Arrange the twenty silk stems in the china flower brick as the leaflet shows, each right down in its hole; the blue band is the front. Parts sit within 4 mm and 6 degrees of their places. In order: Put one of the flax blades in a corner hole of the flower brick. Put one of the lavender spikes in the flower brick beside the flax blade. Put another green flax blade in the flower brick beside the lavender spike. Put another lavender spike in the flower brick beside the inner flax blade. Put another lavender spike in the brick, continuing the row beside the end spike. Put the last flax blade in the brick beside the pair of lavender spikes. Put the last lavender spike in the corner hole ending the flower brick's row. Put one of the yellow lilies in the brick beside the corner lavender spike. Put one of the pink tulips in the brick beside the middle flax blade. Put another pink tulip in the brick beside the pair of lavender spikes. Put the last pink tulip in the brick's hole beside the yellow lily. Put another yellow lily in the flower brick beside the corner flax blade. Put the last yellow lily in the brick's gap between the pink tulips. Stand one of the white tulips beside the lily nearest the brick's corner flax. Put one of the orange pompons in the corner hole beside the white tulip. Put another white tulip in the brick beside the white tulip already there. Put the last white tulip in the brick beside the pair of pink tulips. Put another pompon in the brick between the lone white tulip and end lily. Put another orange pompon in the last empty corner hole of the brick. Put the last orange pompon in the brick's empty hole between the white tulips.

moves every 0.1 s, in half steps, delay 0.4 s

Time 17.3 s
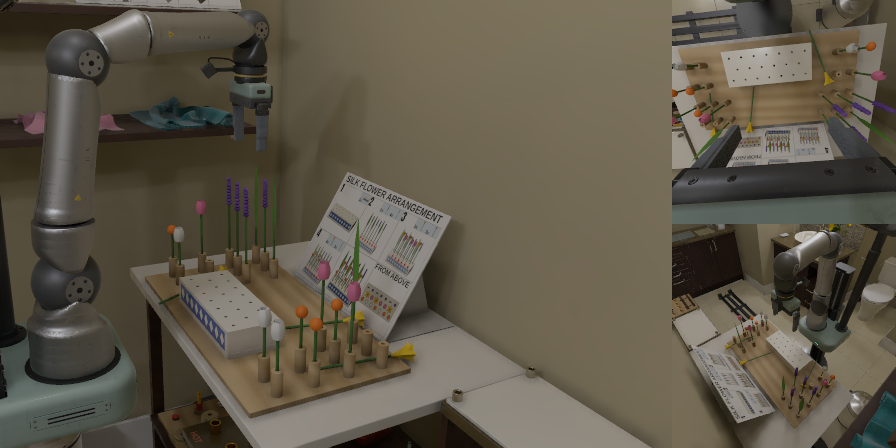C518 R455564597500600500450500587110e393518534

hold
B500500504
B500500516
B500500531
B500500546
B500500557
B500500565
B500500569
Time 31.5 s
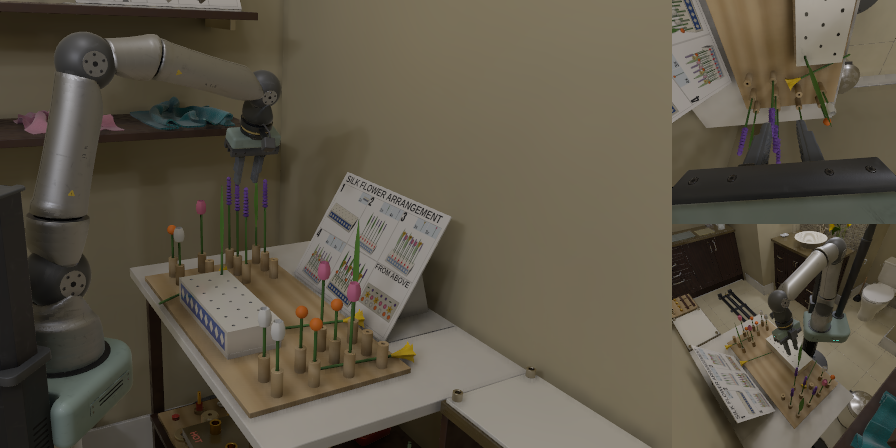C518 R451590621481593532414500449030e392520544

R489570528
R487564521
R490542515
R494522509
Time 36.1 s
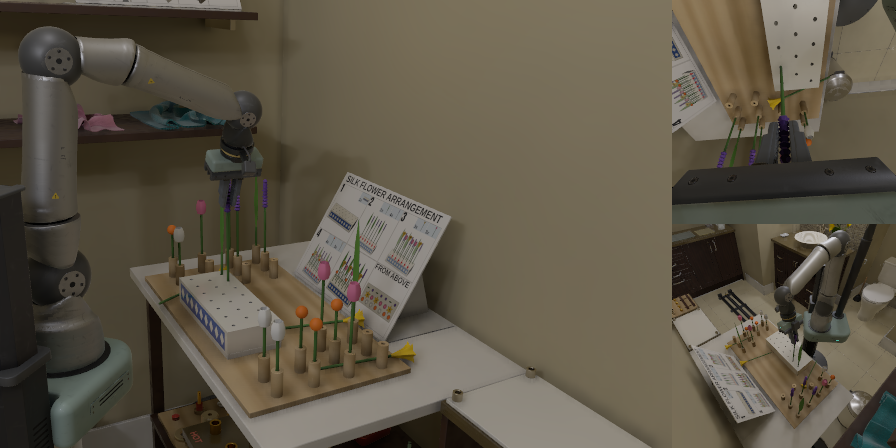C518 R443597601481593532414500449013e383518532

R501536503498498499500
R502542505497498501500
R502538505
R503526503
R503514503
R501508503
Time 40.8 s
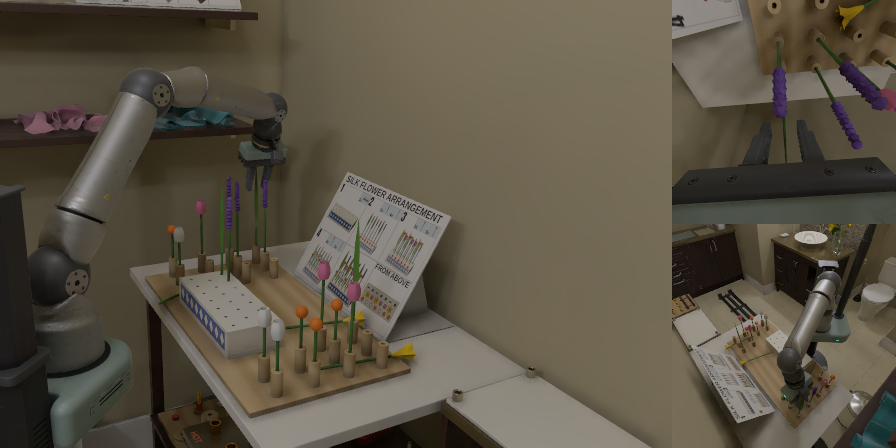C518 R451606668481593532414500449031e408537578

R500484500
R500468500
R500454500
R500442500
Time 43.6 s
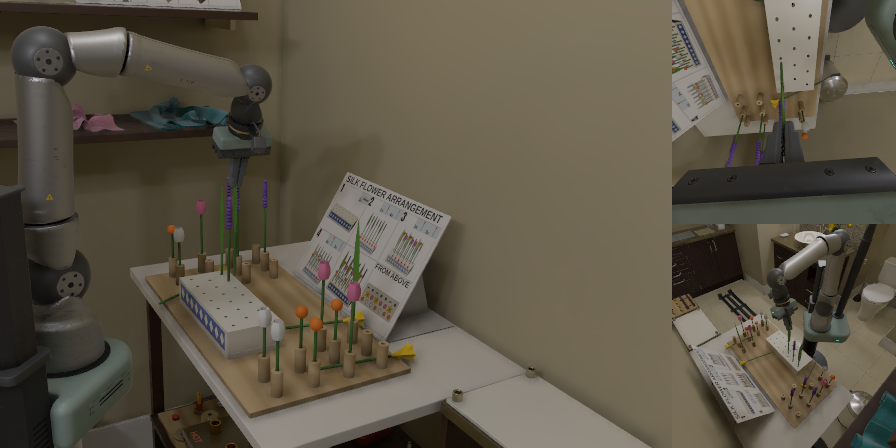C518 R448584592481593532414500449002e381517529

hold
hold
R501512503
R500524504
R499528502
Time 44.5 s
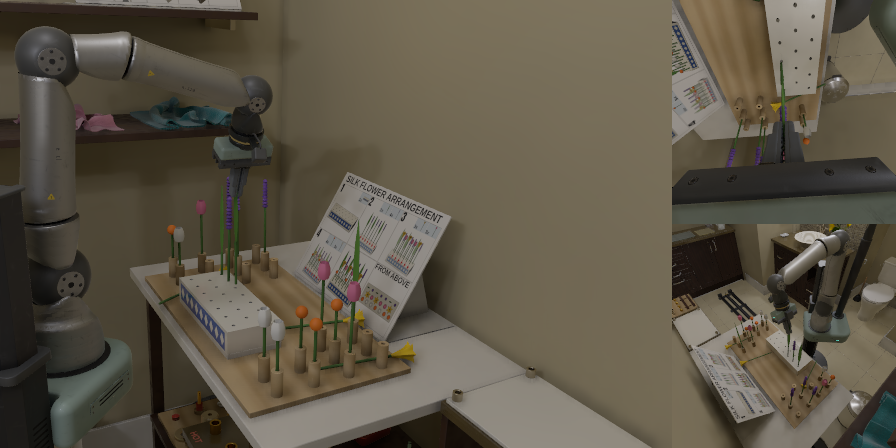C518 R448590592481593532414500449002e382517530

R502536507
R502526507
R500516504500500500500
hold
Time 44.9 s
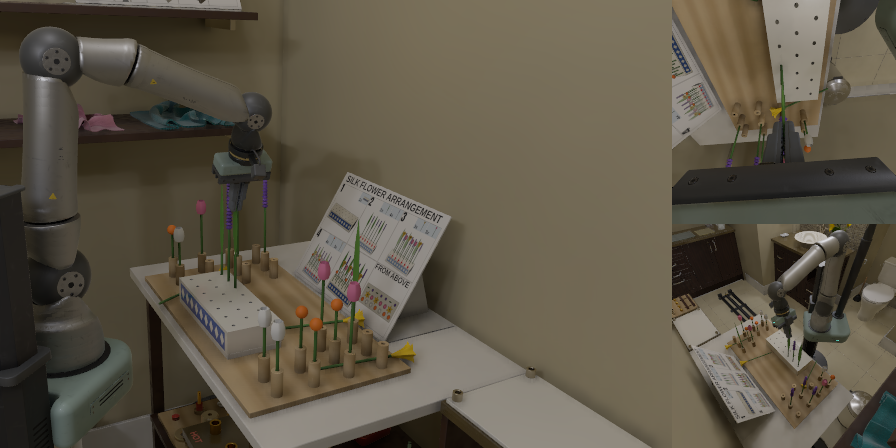C518 R448598592481593532414500449002e383518531

hold
R500502500500500500510
R500502500500500500505
hold
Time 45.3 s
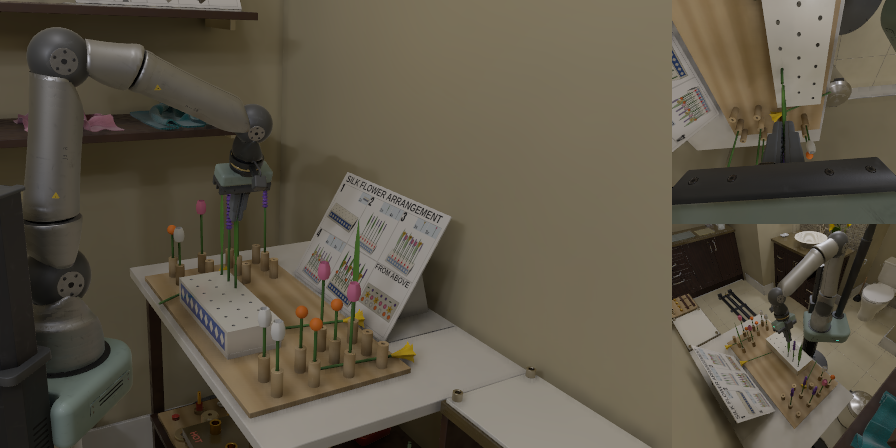C518 R448603593481593531414499449002e385518533

R500498500
R500498500501500498526
hold
R500500500
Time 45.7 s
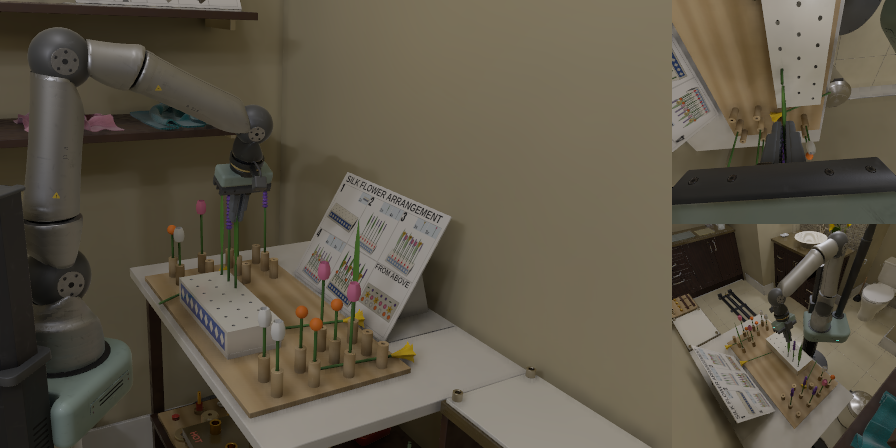C518 R448603593480593531414499449004e385518534

hold
R500498500
R504484495
R507466488
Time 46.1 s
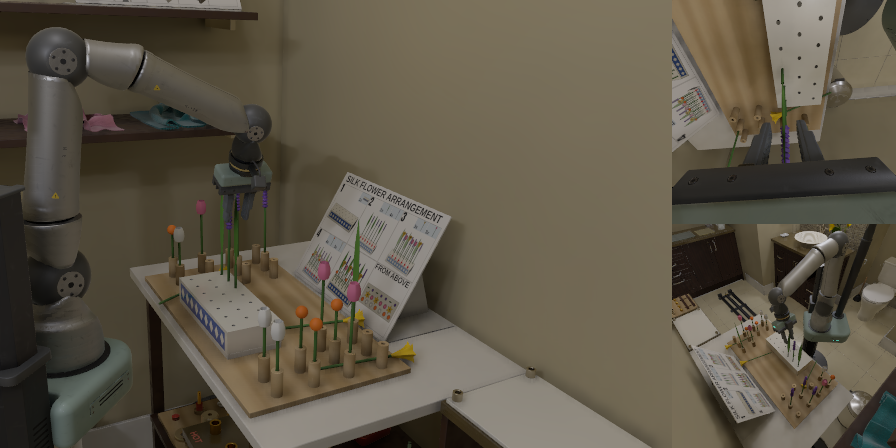C518 R448603593481593531414500449030e385518533

R513444479
R515426478
R512430492
R507446514
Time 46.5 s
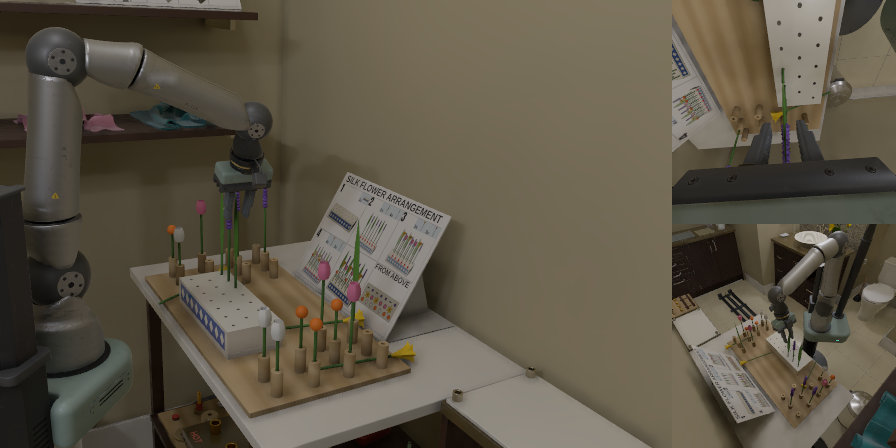C518 R449601593481593531414500449030e385518533

R502466550
R495480582
R491494600502500501500
R488506605
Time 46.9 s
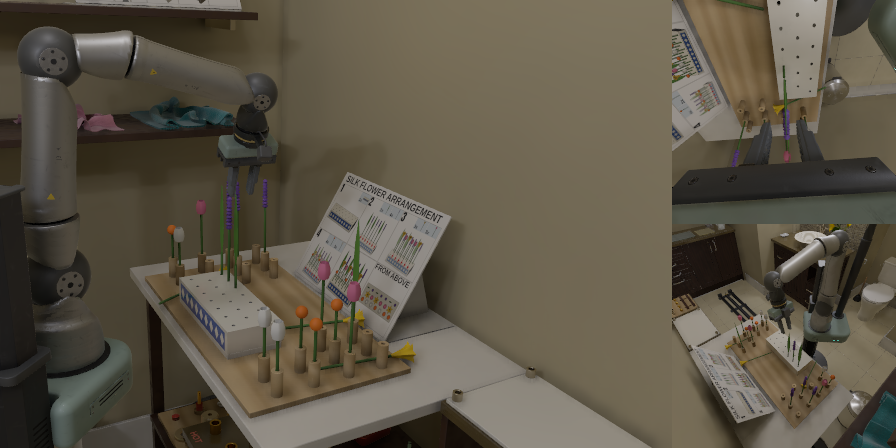C518 R452586590482593532414500449030e383518531

R487516604
R485524602
R486530600
R485536597
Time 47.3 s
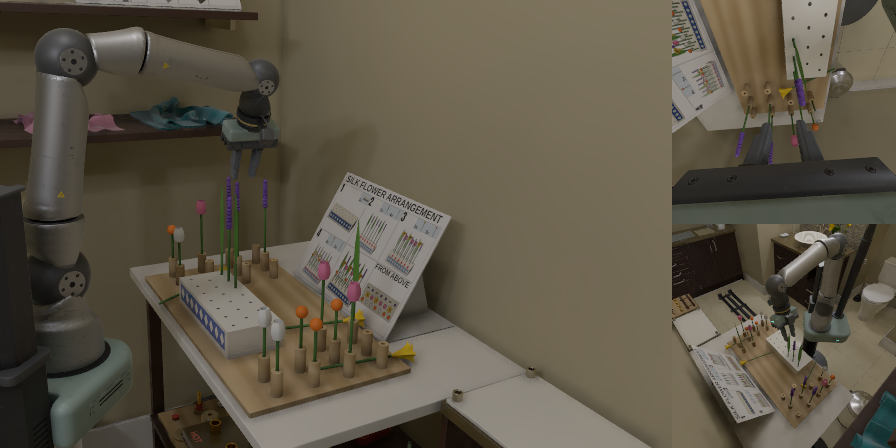C518 R450583608481593532414500449030e387518537

R483548586
R483560569
R485572550
R485576533
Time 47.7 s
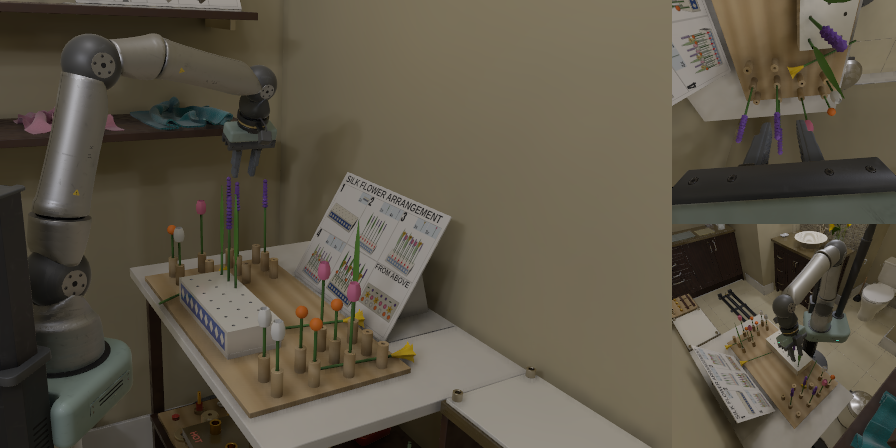C518 R447588630481593532414500449030e393520548

R487564521
R492544514
R495522507
hold
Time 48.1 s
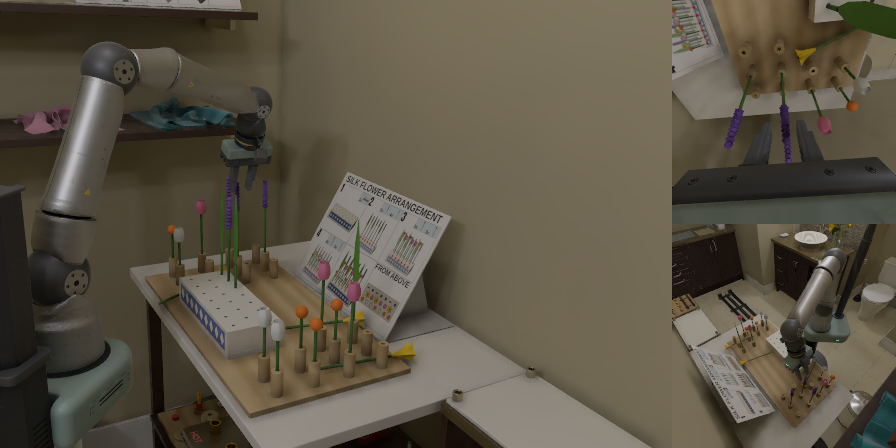C518 R443602644481593532414500449030e397524558

hold
hold
R500500500500500500480
hold
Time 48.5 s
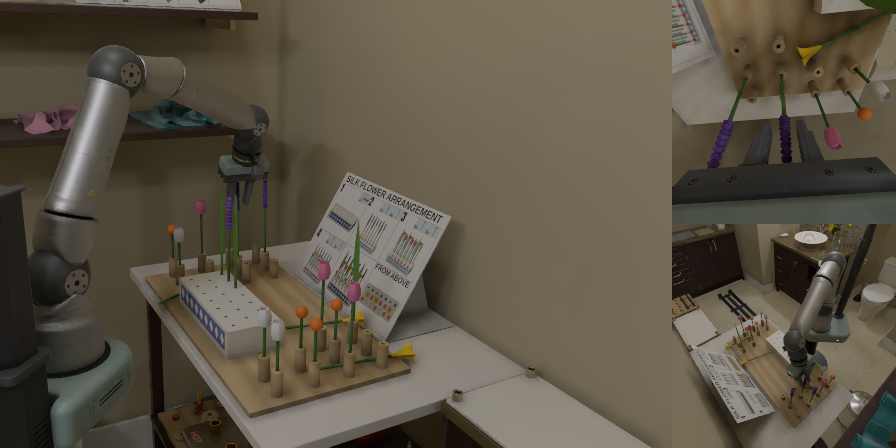C518 R442610647481593532414500449030e399526562

hold
hold
R500498500
R501490498
R503478499
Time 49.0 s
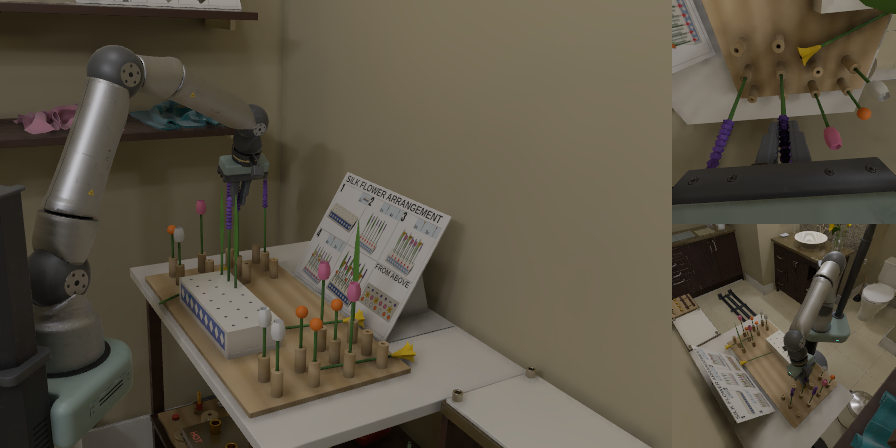C518 R442610647481593532414500449012e399526562

R502462501
R500448500
R498438499
R501436498
R507450483
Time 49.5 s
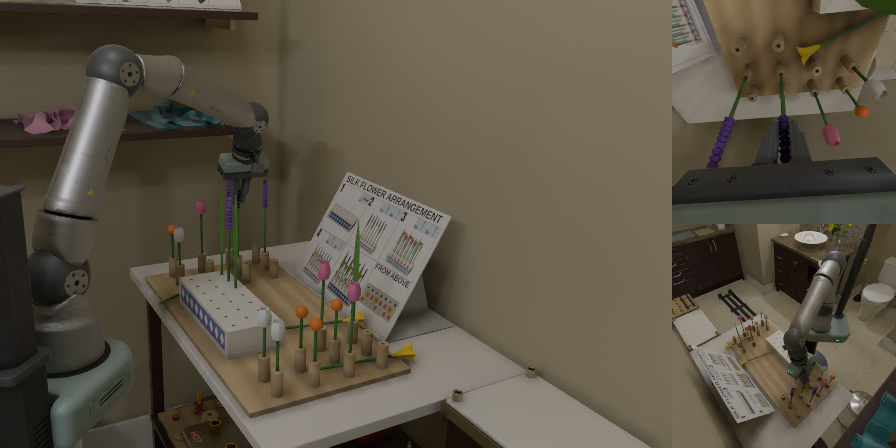C518 R442608647481593532414500449013e398525561

R515466463
R526478435
R534482415
R539482401
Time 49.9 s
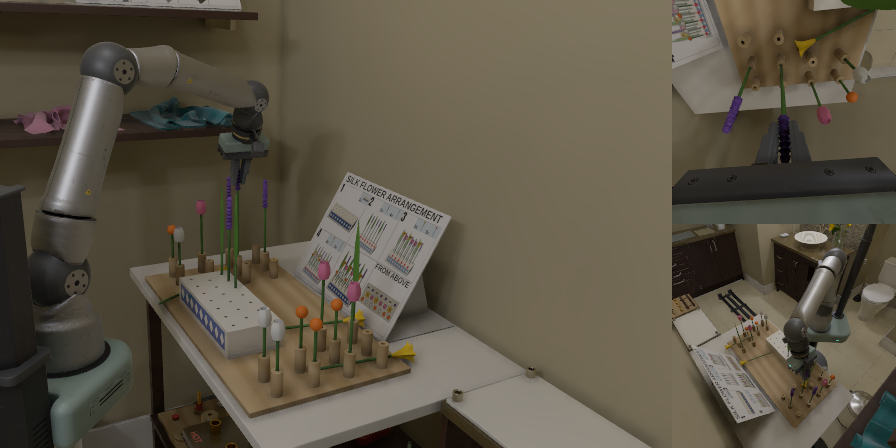C518 R442595647481593532414500449012e397524559

R540482400
R537482401
R532482399
R522486395
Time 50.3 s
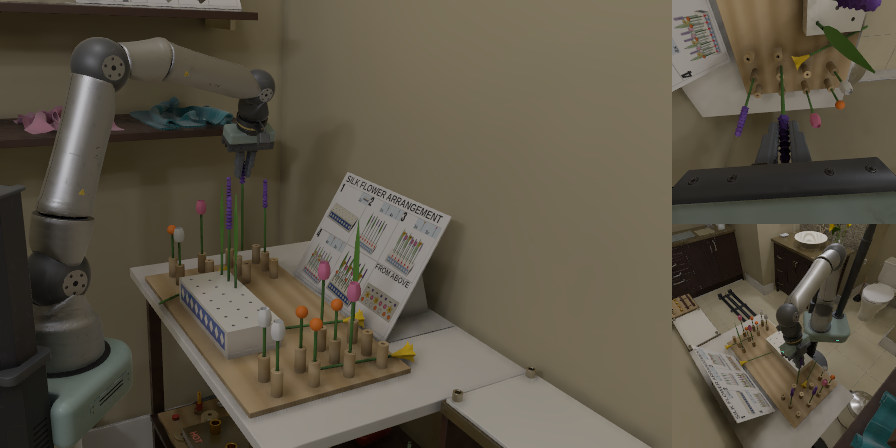C518 R447589633481593532414500449012e395522551

R512492395
R498498398
R486504404
R484510427
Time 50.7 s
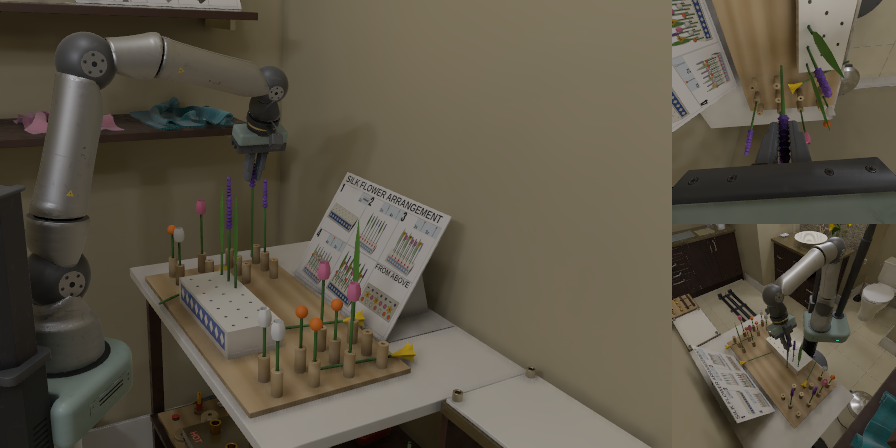C518 R455585611481593532414500449012e392519542

R488514454
R493522480499500502500
R497526492
R500522500
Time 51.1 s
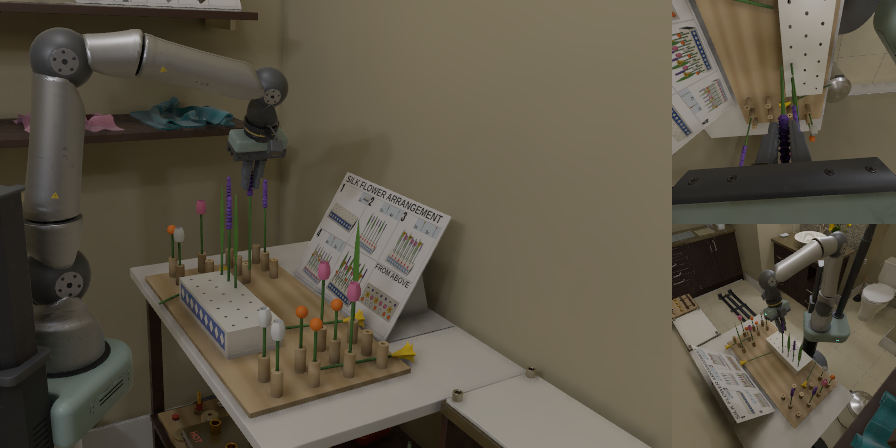C518 R456585589481593533414500449012e385518532

R501514503
hold
R500502500
hold
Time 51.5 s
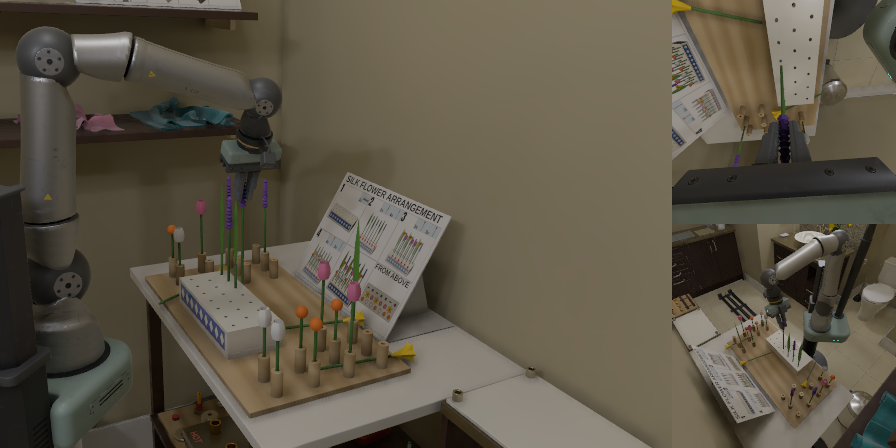C518 R454589582481593532414500449012e383518530

R500500500
R502502501
R502512501
R500522500
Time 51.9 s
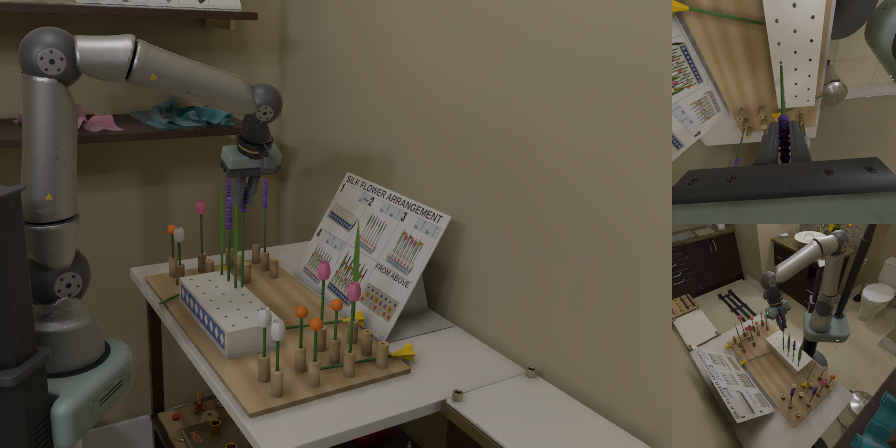C518 R454591583481593532414500449012e383518530

R500526500
R500526500
R499534502499500497500
R498542506497500497500
R498544506
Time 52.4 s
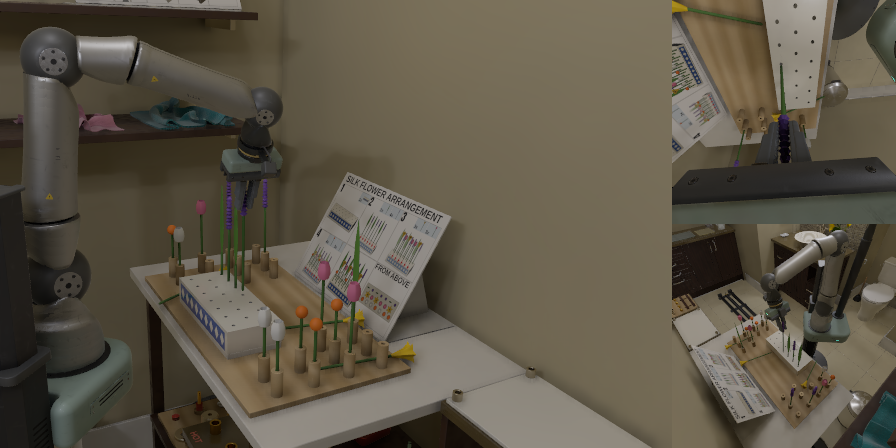C518 R454594583481593532414500449012e384518531

R502538505497500501500
R503526503
R503516503
hold
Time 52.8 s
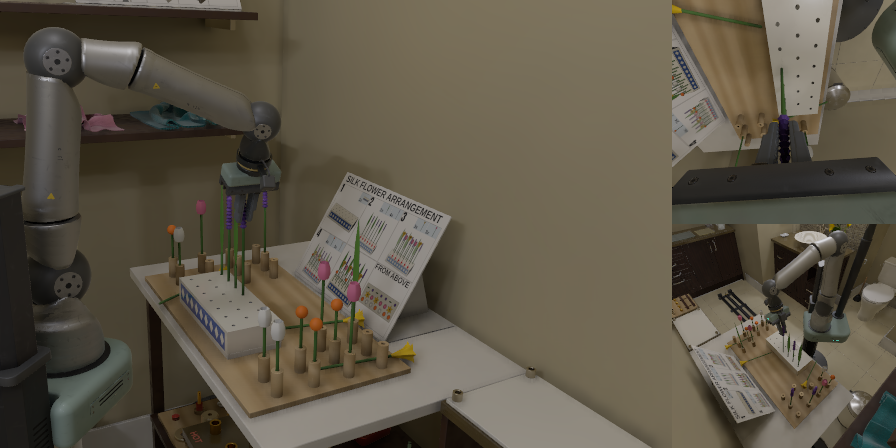C518 R454601583482593531414500449012e385518532

hold
R502502501500500500503
hold
hold
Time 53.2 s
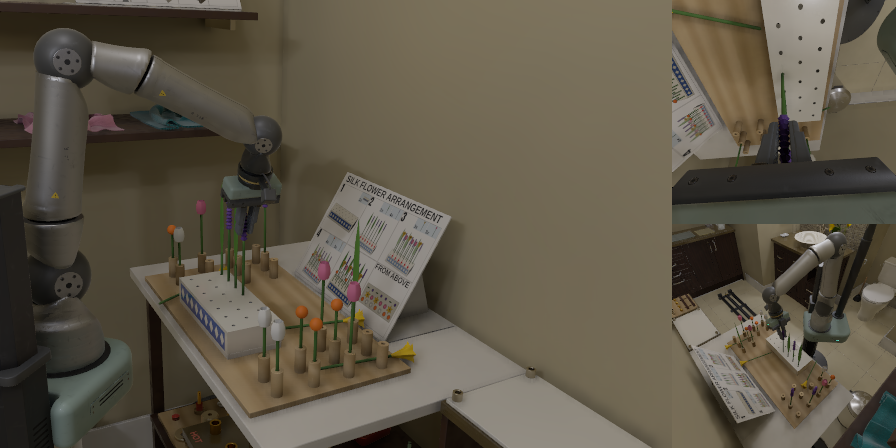C518 R454607584481593530414499449013e388518534

hold
R498498499500500500513
hold
R500498500
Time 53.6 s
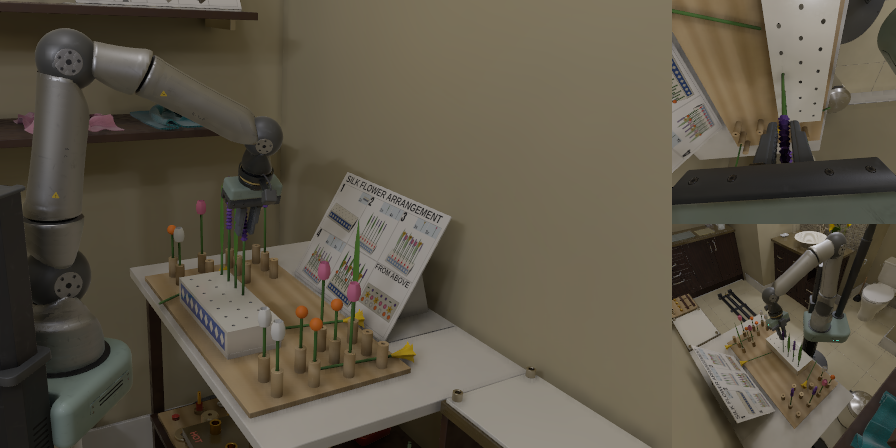C518 R454608584481593530414499449016e388518535

R504484495
R507464488
R513434477
R517416474
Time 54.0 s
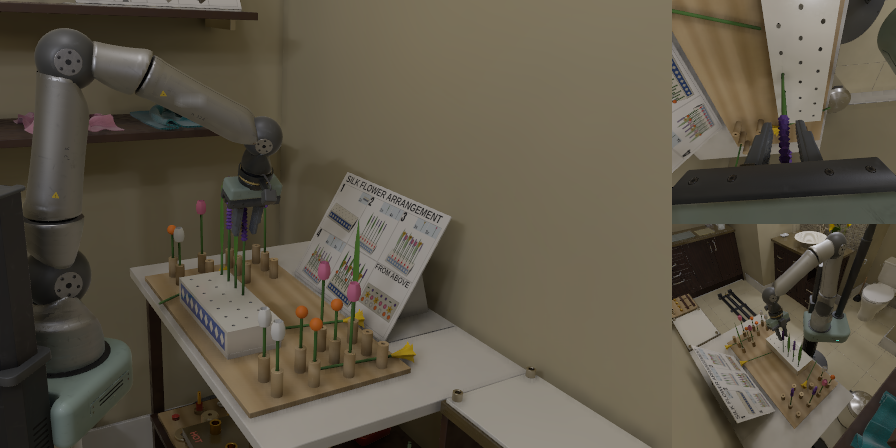C518 R454607584481593530414499449029e388518535

R509424493
R498444521
R488458558500500500500
R482464583502500501503
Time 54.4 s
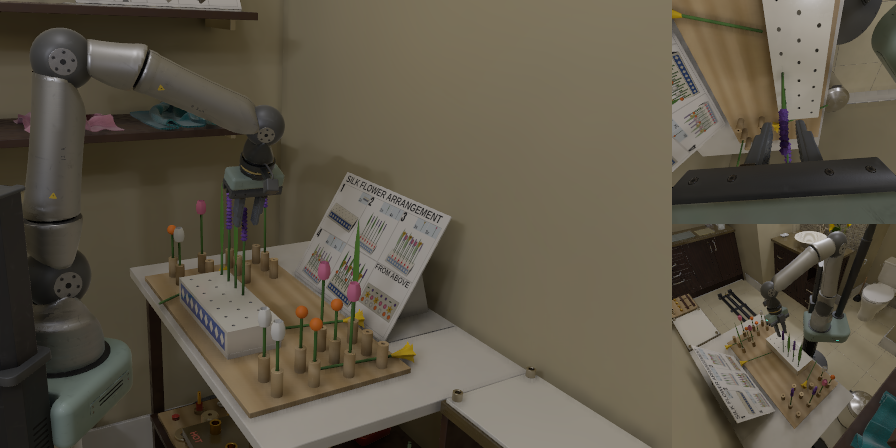C518 R456599581481593530414499449029e386518533

R479476595
R477488601
R475496602
R475504602
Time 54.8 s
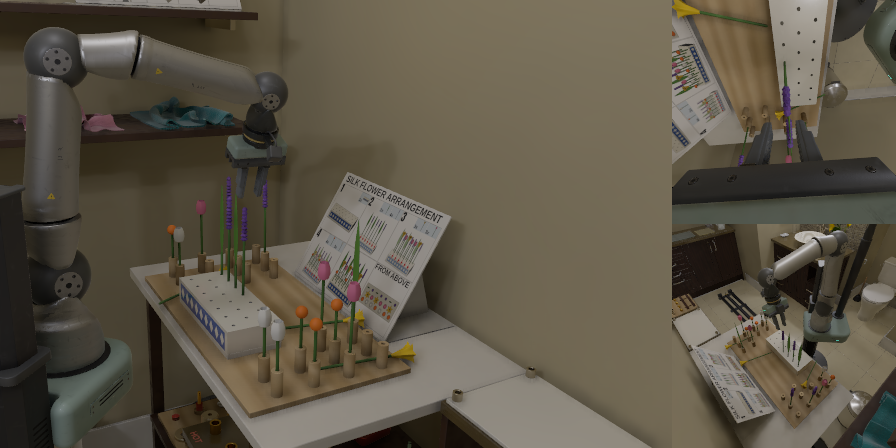C518 R456585586481593530414499449029e385518532

R477510601
R477514601503500499500
R475518600
R473520599
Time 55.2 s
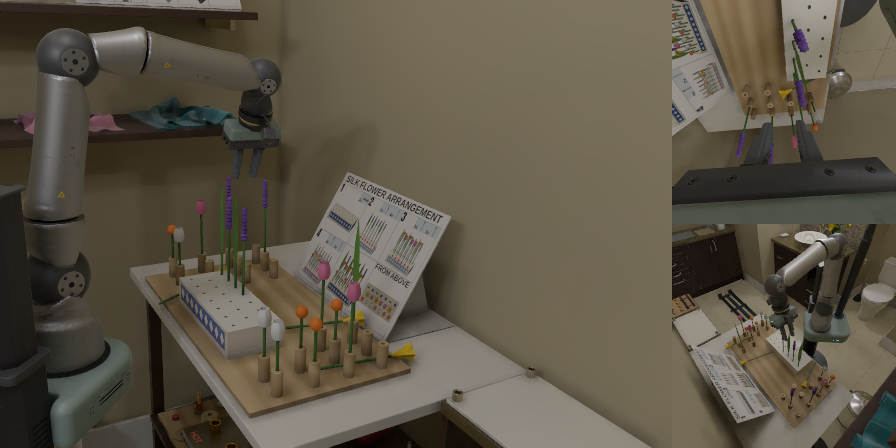C518 R451582607481593531414499449032e388518538

R474526597
R474534593502502501500
R475546580
R476556566
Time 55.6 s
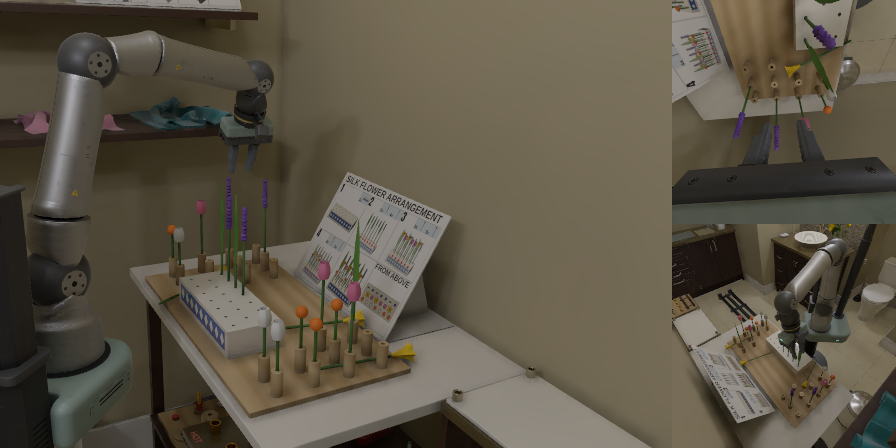C518 R445585629481593531414500449032e392520548

R479570548
R482576534
R489564522
R492544514
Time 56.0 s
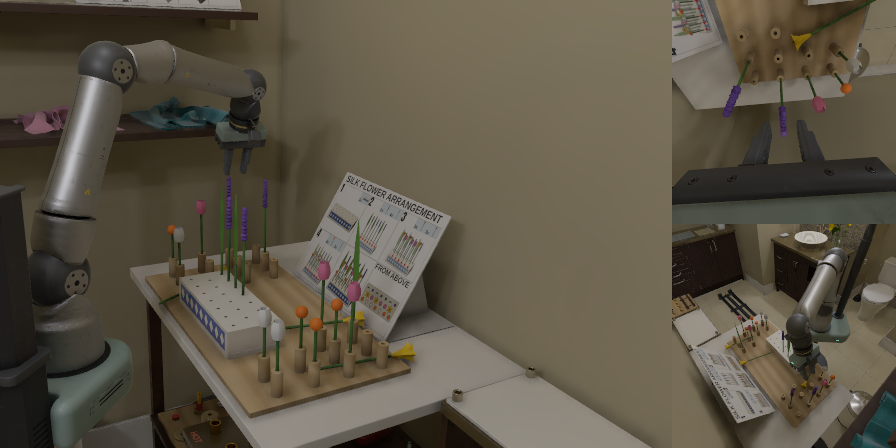C518 R439593649481593532414499450032e396524560

R495522507
R497506501
hold
hold
